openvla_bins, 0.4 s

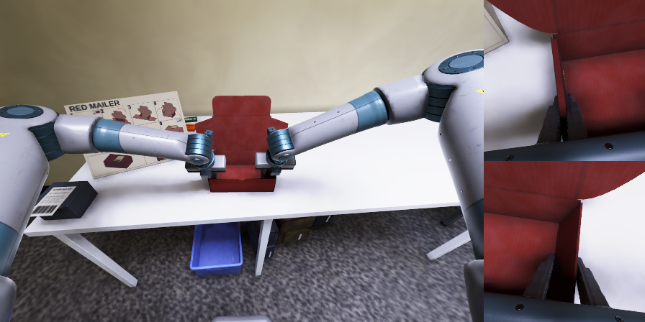R 110 53 717, 1 37 93, 100 -1 0, 38. L -120 61 720, 0 36 93, 100 0 1, 9. Base. Head -1 41. Camera 544, 0 -76 -66

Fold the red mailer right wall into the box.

133 131 131 129 127 128 66 128 128 128 128 128 128 1 128 128 128 128 128
